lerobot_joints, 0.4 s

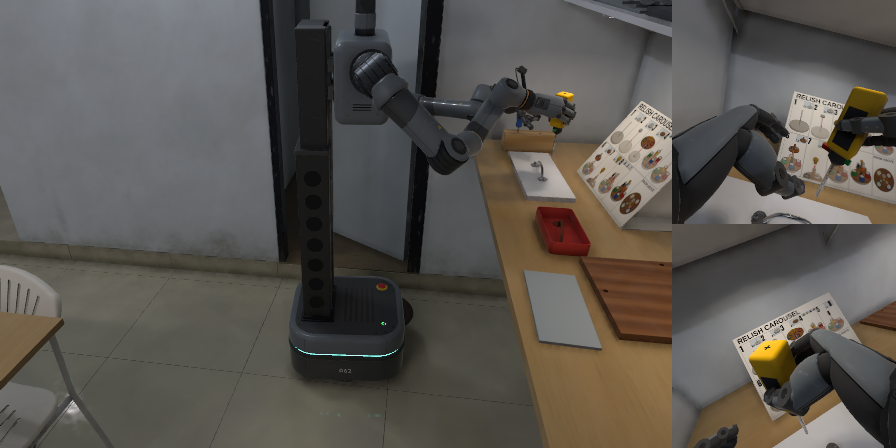R joints 40 27 -49 100 -12 -66 133, 690 -26 247, 64 59 -50, 71 -70 7, 35, tips 24 19 124, 26 71 125, 6 70 124, -14 68 121. L joints 17 36 -33 104 -3 -27 101, 665 77 185, 47 -71 -52, -88 -37 -29, 68, tips 17 -4 124, 27 -89 125, 6 -89 125, -13 -40 66. Torso joints 679. Base. Camera 48 -1632 702, -5 88 -48, 100 5 -1
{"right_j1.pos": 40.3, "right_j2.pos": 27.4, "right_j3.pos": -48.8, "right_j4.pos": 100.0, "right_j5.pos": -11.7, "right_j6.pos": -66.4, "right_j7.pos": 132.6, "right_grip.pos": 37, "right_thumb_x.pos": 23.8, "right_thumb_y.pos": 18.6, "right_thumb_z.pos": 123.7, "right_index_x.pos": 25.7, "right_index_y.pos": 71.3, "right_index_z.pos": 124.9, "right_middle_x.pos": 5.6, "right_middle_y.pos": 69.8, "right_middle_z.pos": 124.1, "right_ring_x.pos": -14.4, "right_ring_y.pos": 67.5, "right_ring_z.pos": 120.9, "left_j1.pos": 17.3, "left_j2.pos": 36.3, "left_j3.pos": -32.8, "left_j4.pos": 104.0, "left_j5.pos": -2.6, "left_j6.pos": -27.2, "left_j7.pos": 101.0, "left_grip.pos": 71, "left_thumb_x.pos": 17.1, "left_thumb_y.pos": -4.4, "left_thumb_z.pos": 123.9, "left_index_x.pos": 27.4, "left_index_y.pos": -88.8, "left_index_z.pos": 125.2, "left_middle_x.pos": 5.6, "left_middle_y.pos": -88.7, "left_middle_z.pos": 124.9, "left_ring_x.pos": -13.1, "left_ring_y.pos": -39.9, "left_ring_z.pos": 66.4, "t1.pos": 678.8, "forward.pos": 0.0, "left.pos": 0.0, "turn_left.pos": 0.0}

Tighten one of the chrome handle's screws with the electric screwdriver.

{"right_j1.pos": 34.8, "right_j2.pos": 27.3, "right_j3.pos": -49.3, "right_j4.pos": 102.1, "right_j5.pos": -18.8, "right_j6.pos": -70.2, "right_j7.pos": 136.5, "right_grip.pos": 21, "right_thumb_x.pos": 24.5, "right_thumb_y.pos": 48.7, "right_thumb_z.pos": 115.7, "right_index_x.pos": 23.7, "right_index_y.pos": 53.3, "right_index_z.pos": 119.9, "right_middle_x.pos": 5.6, "right_middle_y.pos": 60.9, "right_middle_z.pos": 120.9, "right_ring_x.pos": -14.5, "right_ring_y.pos": 64.5, "right_ring_z.pos": 120.1, "left_j1.pos": 19.6, "left_j2.pos": 45.4, "left_j3.pos": -37.0, "left_j4.pos": 94.7, "left_j5.pos": -5.8, "left_j6.pos": -9.1, "left_j7.pos": 88.7, "left_grip.pos": 71, "left_thumb_x.pos": 17.2, "left_thumb_y.pos": -4.1, "left_thumb_z.pos": 123.9, "left_index_x.pos": 27.0, "left_index_y.pos": -89.1, "left_index_z.pos": 125.2, "left_middle_x.pos": 5.6, "left_middle_y.pos": -88.8, "left_middle_z.pos": 124.9, "left_ring_x.pos": -13.3, "left_ring_y.pos": -39.9, "left_ring_z.pos": 65.6, "t1.pos": 678.9, "forward.pos": 0.0, "left.pos": 0.0, "turn_left.pos": 0.0}
